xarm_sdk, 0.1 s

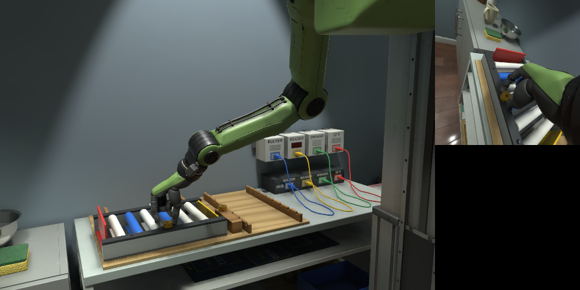R 348 -392 78, 0 0 -100, 83 -55 0, 1, tips 1 36 124, 29 58 125, 7 45 69, -10 42 61. Base. Camera 439 504 437, -24 -95 -18, -97 25 -3
arm.set_servo_cartesian([348.0, -392.0, 78.0, -179.9, 0.1, 56.6])
arm.set_gripper_position(5)
arm.move_thumb(1.4, 36.1, 123.7)
arm.move_index(28.9, 58.4, 124.9)
arm.move_middle(6.6, 44.9, 69.1)
arm.move_ring(-9.9, 41.8, 61.3)
base.move(0.0, 0.0, 0.0)

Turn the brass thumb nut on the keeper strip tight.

arm.set_servo_cartesian([348.1, -392.1, 78.1, -179.9, 0.1, 56.6])
arm.set_gripper_position(2)
arm.move_thumb(9.1, 41.6, 123.8)
arm.move_index(24.7, 52.5, 122.9)
arm.move_middle(6.6, 44.9, 68.3)
arm.move_ring(-9.9, 41.8, 61.0)
